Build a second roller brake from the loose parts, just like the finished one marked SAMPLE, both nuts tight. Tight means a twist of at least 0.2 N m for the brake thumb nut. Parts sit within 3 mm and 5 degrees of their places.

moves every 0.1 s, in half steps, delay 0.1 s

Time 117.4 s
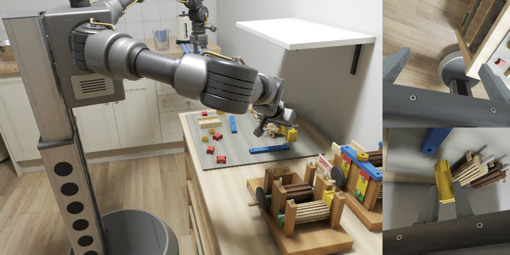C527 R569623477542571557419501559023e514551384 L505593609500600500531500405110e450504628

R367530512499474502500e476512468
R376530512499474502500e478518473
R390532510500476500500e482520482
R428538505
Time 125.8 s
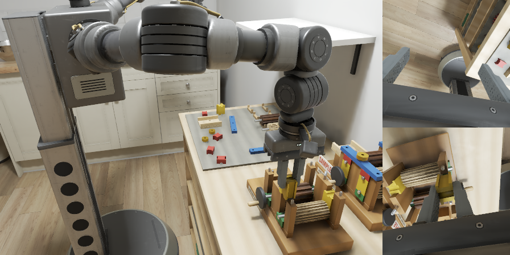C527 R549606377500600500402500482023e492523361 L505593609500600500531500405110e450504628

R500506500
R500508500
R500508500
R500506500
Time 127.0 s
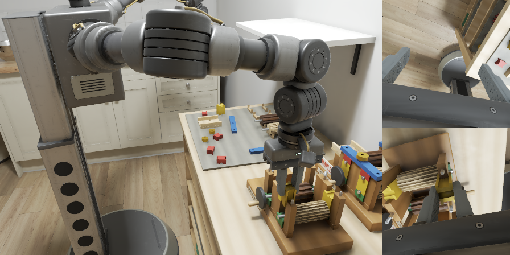C527 R549612377500600499402500482023e493524362 L505593609500600500531500405110e450504628

R500544500e506528501
R500538500502500501500e504526500
R500528500e503520499
R500518500500500500510
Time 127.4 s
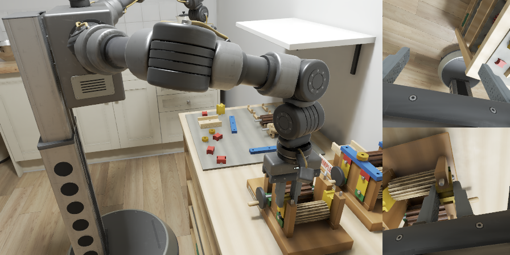C527 R549621377499600500402499482023e495530362 L505593609500600500531500405110e450504628

R500508500500500500508
hold
hold
hold
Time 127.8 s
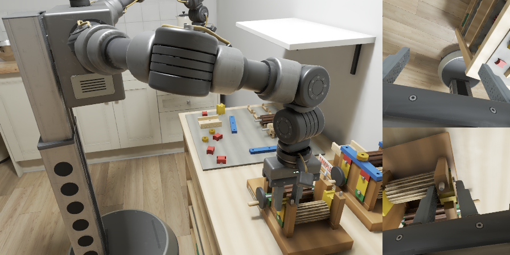C527 R549622377499600500402499482031e495531362 L505593609500600500531500405110e450504628

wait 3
R499478502
R499454502
R501428503
R501416512500502500500
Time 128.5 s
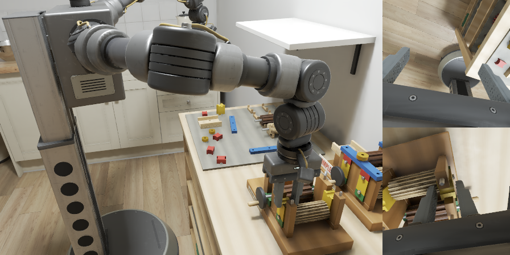C527 R549617377499600500402499482031e494529361 L505593609500600500531500405110e450504628

R509426549509520500500
R518450589520538501500
R529476622527554500500
R533490635530558499500
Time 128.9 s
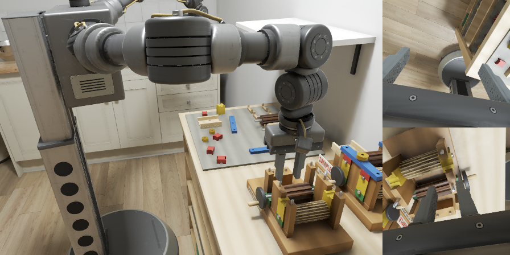C527 R551605385500600506400501495031e495526362 L505593609500600500531500405110e450504628

R536502639531560496500e516506513
R536510639533560492500e514512512
R537520637531560487500
R536526634528558485500
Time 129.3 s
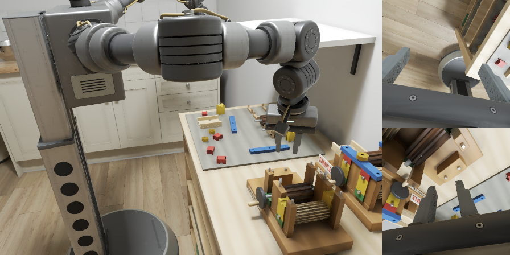C527 R558604412509597524406500534031e499527366 L505593609500600500531500405110e450504628

R538530635527558482500
R540532634526558479500
R539534631525558477500e550530552
R539534629521558475500e563530572
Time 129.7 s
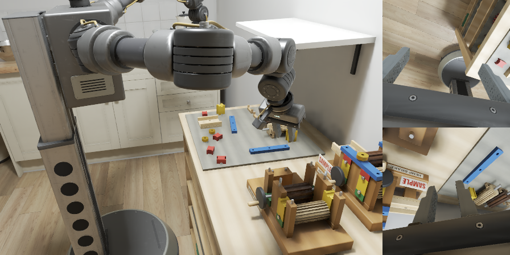C527 R566611441534588532430501572031e507533374 L505593609500600500531500405110e450504628

R539532624520558474500e570528593
R539532627516558472500
R538530626513554473500
R534526624509544478500
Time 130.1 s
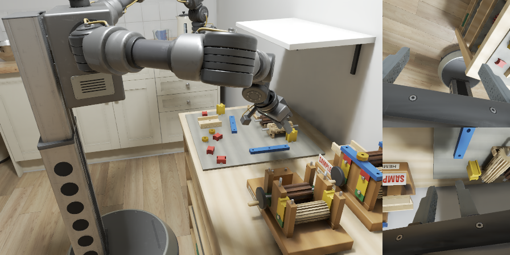C527 R574617465559577523463500593031e522540396 L505593609500600500531500405110e450504628

R528528606505528485500
R518536580e526532600
R510542543e512528553
R504544515e504524524
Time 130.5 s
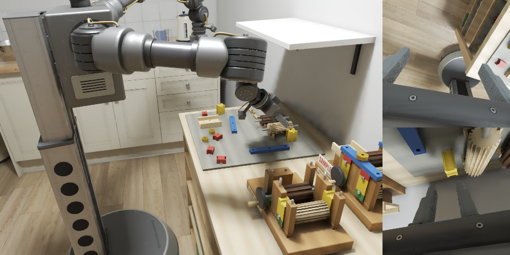C527 R578622483569571515479500598031e528545414 L505593609500600500531500405110e450504628

R501532498
hold
hold
hold
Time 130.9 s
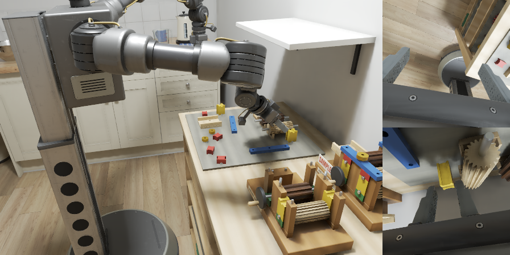C527 R579628485569571515479500598031e528548417 L505593609500600500531500405110e450504628

hold
R511510501500498500500
R519522503500496500500
R527530504500496500500
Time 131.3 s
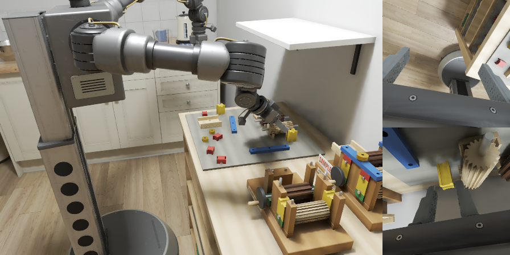C527 R580630485569571516478500598031e528549417 L505593609500600500531500405110e450504628

R526528506
R524524505
R521522504
R514514503
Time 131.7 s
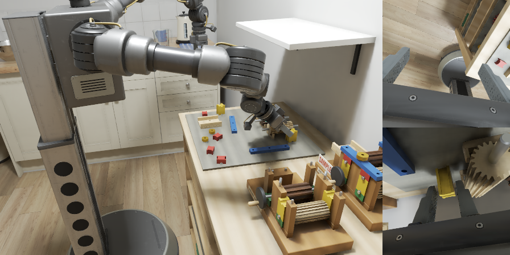C527 R585634486569571517477500597031e528552419 L505593609500600500531500405110e450504628

hold
hold
R497500501500500500469
hold
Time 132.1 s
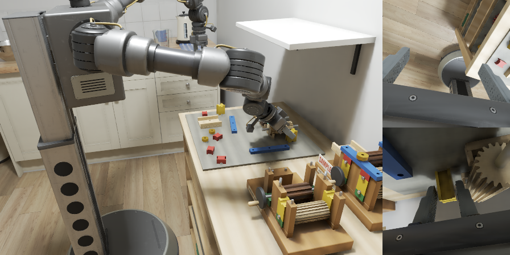C527 R587636487569571517477500597031e528553420 L505593609500600500531500405110e450504628

R500500500
hold
hold
hold
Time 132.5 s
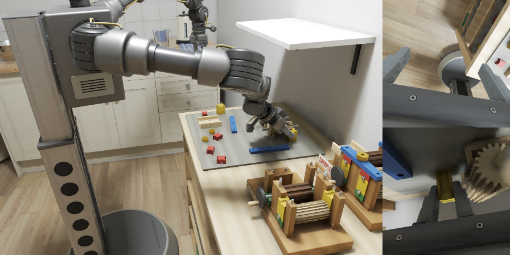C527 R587636487569571517477500597023e528553420 L505593609500600500531500405110e450504628

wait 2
R500480500
R500458500e504472493
R500432500e504456493
R494422499500496500500e503450481
R470434492500480500500e494452450
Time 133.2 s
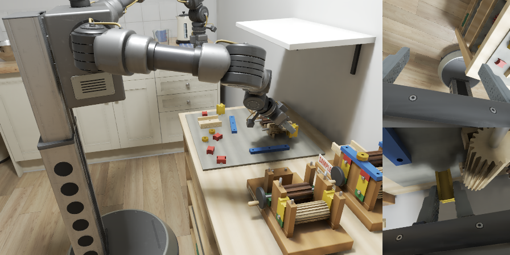C527 R587629487569571517476500597023e528549419 L505593609500600500531500405110e450504628

R443460480500460500500
R415484469500442500500
R398498462500430500500
R387512462502422501500
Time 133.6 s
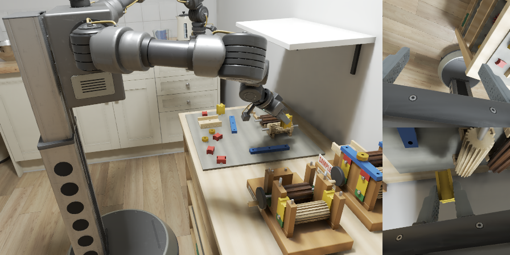C527 R577620484563571531455500589023e525542404 L505593609500600500531500405110e450504628

R383524462502420501500e436512383
R383530462502420501500e440508405
R384534460500422500500
R394538461500430500500
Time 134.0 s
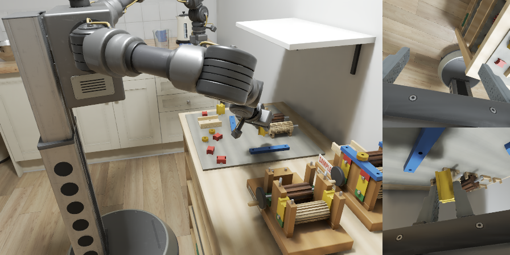C527 R552624475535571561413500549023e511544378 L505593609500600500531500405110e450504628

R411542467502442501500
R444546479502464501500
R476546490
R496530500
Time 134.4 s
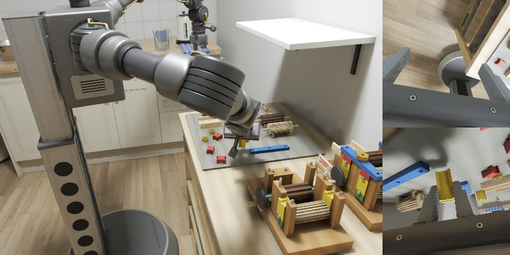C527 R538631469514571569402500519023e507547374 L505593609500600500531500405110e450504628

hold
R500502500
hold
hold
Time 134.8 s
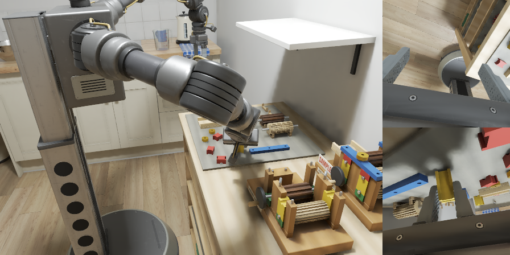C527 R537635470513571570402500518023e507549374 L505593609500600500531500405110e450504628

hold
R500504500
R500508500
R500508500
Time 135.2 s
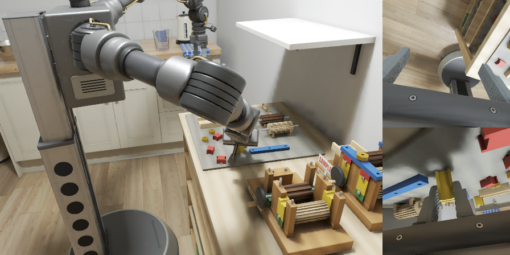C527 R537636469513571570402500518023e507549375 L505593609500600500531500405110e450504628

R500508500
R500508500
R500500500
hold
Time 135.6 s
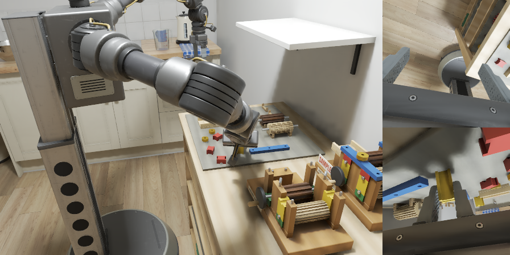C527 R537636469513570570402500518023e507550375 L505593609500600500531500405110e450504628

hold
hold
hold
hold
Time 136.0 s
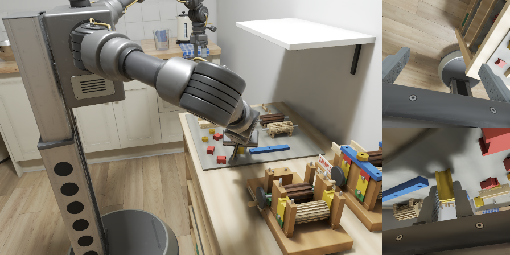C527 R537636469513571570402500518023e507550375 L505593609500600500531500405110e450504628

R500500500500500500510
R500500500500500500506
hold
hold
hold
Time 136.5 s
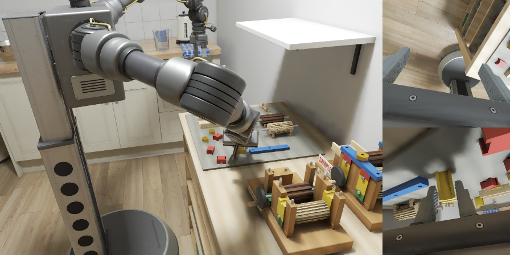C527 R537636469513571570402500518029e507550375 L505593609500600500531500405110e450504628

hold
R499498502480500504500
R499498502461498507500
R502494505444498510500
R500498504438500512500
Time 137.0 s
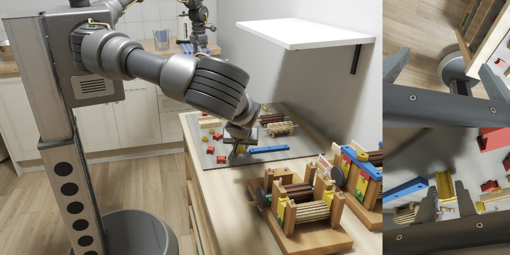C527 R537636469511578561402500518029e511546378 L505593608500600500531500405110e450504628

R500494504434500512500e574432638 Le500500500
R502496501434500512500
R504494500439500510500
R500494500449500508500
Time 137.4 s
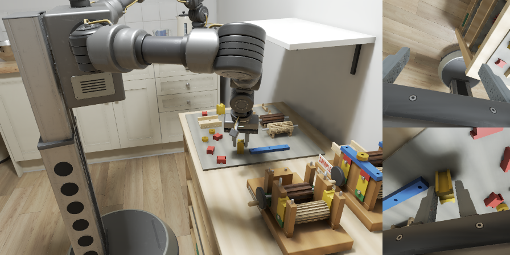C527 R537636470504597524402500517029e524535402 L505593609500600500531500405110e450504628

R500494500467500504500
hold
hold
hold
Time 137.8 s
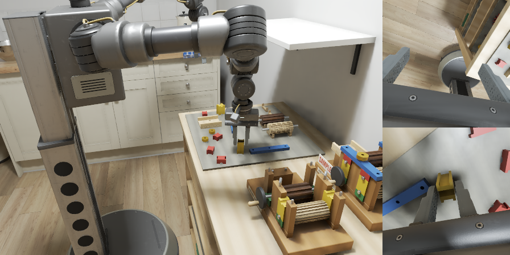C527 R537635470501600500402500518029e529531420 L505593609500600500531500405110e450504628

hold
R499504502499502502500
R498508504499504502471
R499508502
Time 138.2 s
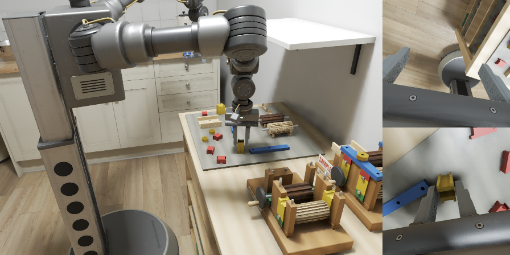C527 R537635470500600500402500518029e529531420 L505593609500600500531500405110e450504628

hold
hold
hold
R500504500
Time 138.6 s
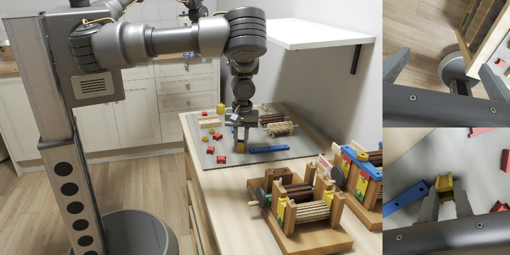C527 R537636470500600500402500519023e529532421 L505593609500600500531500405110e450504628

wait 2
R501486498
R500466491
R501446462500496500500
R499440430500492500500
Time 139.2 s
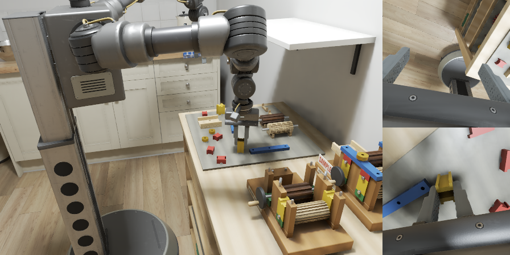C527 R537633470500600500402500519023e528530420 L505593609500600500531500405110e450504628

R503436405500488500500
R506438394500486500500
R514440391500486500500
R521440390499486502500e450466408
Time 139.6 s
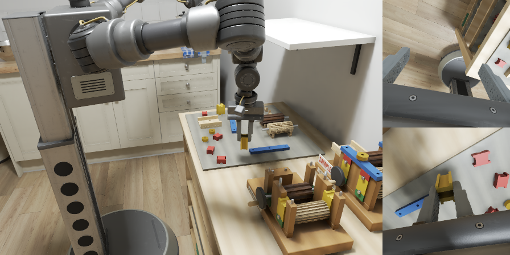C527 R538621454500600500401500512023e523522402 L505593609500600500531500405110e450504628

R531442393497486501500e452470422
R542442394498484499500e453472434
R554448397498484499500e461478449
R563452402500486500500e471482468
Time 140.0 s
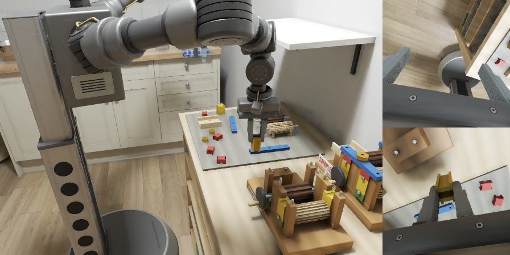C527 R544610432500600500400500502023e513516385 L505593609500600500531500405110e450504628

R571458406498486499500
R579462410498486499500
R588468417498484499500
R591476425498484499500
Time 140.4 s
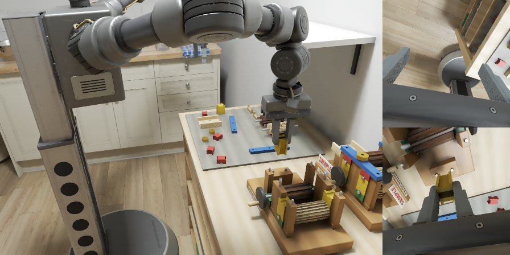C527 R557601413500600500400500492023e508513381 L505593609500600500531500405110e450504628

R580498442498488499500
R563518460498490499500
R535534479
R515538492
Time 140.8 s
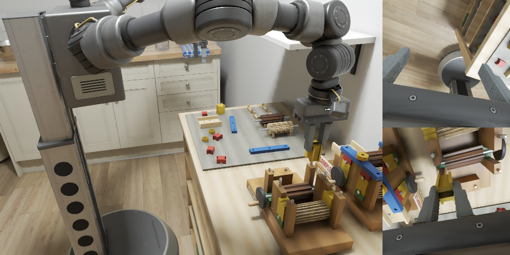C527 R572600401499600500401499483023e514514389 L505593609500600500531500405110e450504628

R503532499
R500520500
hold
hold
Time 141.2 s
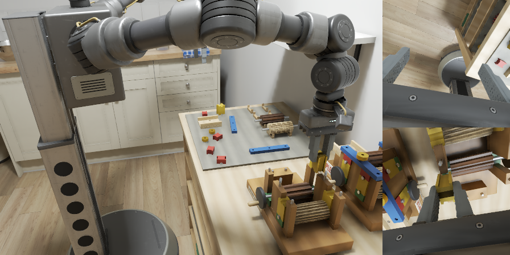C527 R574606399500600500402500482023e516518390 L505593609500600500531500405110e450504628

hold
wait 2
R500502500
R500504500
R500506500
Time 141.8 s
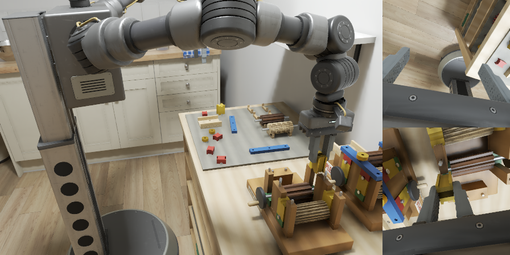C527 R574606400500600500402500482023e516518390 L505593609500600500531500405110e450504628

R500506500
R500506500
R500506500
R500506500
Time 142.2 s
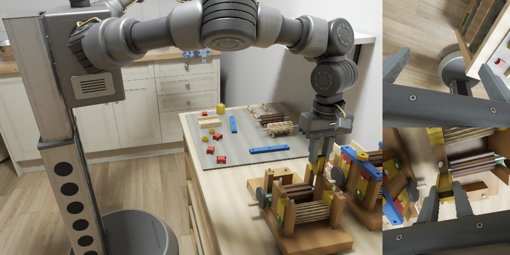C527 R574607400500600500402500482023e516519390 L505593609500600500531500405110e450504628

R500506500
R499504502
hold
hold
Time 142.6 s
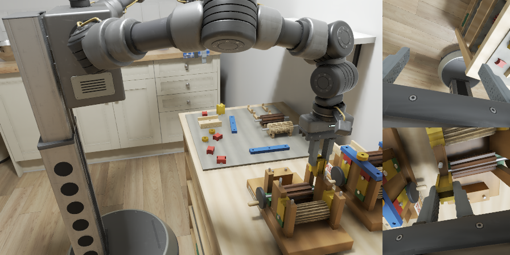C527 R574609400500600500402500482023e516520390 L505593609500600500531500405110e450504628

R500500500
hold
R500508500e497514492
R500520500e503526495
R498536499e502534492
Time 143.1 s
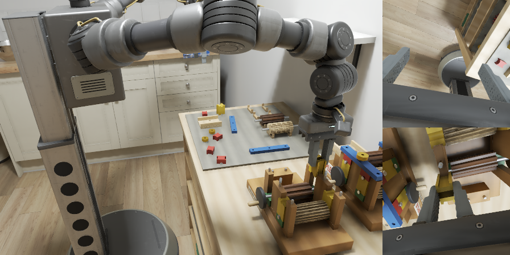C527 R574609400500600500402500482023e516520390 L505593609500600500531500405110e450504628

R500544500e504530497
R500546500
R500542500
R500532500
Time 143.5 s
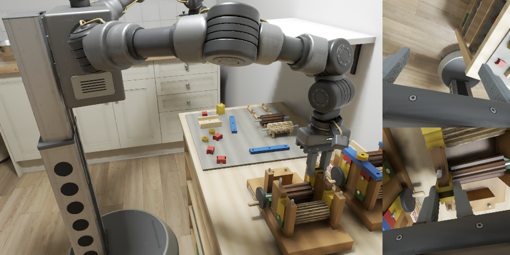C527 R574618400499600500402499482023e517526389 L505593609500600500531500405110e450504628

R499522502e500520496
R499512502501500498510e497518492
R500506500500500500508
R500502500
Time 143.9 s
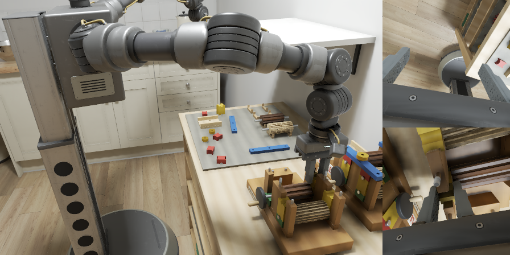C527 R574622400500600500402500482030e518531389 L505593609500600500531500405110e450504628

hold
hold
hold
hold
hold
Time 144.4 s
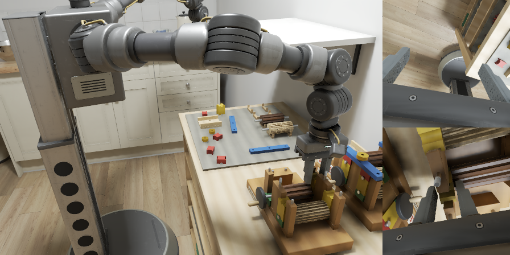C527 R574622400500600500402500482031e518531389 L505593609500600500531500405110e450504628

hold
R500480500
R500458500
R500432500
R496422504500498500500
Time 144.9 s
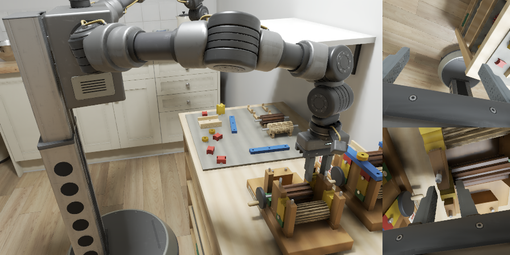C527 R574619400500600500402500482031e517529389 L505593609500600500531500405110e450504628

R482430522500488500500
R465450543500474500500
R445476569500460500500
R430492586500450500500e485482481
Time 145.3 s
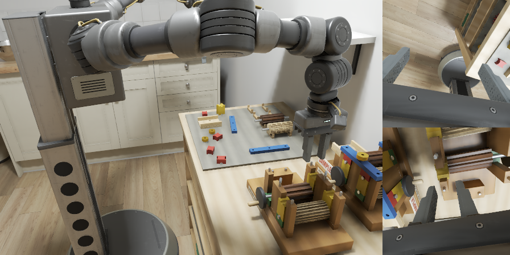C527 R570605405501600500404500471031e514521385 L505593609500600500531500405110e450504628

R428502591500448500500e494486495
R433502585501450503500
R447504565501462503500
R463502547502474501500
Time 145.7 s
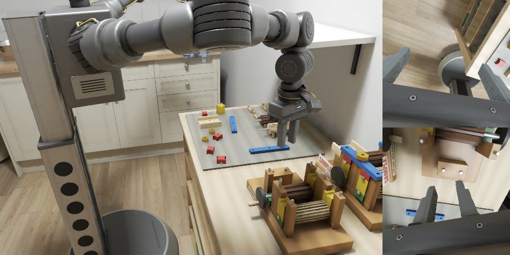C527 R557605422500600499419500441031e513519384 L505593609500600500531500405110e450504628

R481502524502486501500
hold
hold
hold
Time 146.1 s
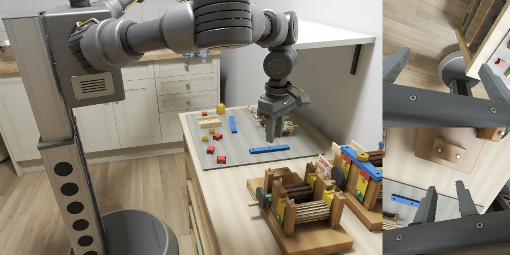C527 R553605426500600500425500434031e513519385 L505593609500600500531500405110e450504628

hold
B500500504
B500500508
B500500508
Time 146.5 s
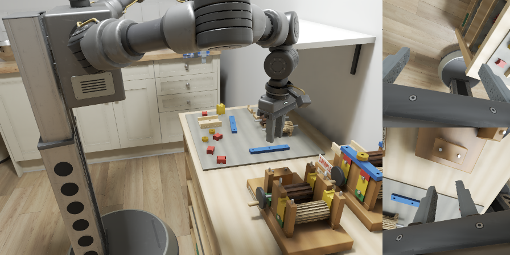C527 R554605428500600500426500433031e514519386 L504593610500600500532500405110e448504629

hold
hold
hold
R497500501500500500506
